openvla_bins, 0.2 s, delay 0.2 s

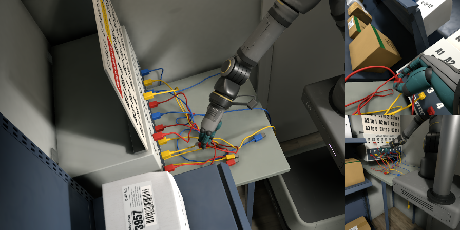R 94 81 994, -12 76 64, -58 47 -67, 4, tips 13 28 104, 13 51 105, 5 38 52. Base. Camera 1883, -17 -52 -84

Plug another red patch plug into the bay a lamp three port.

128 107 113 146 106 111 0 128 128 128 128 128 128 128 128 128 128 128 128
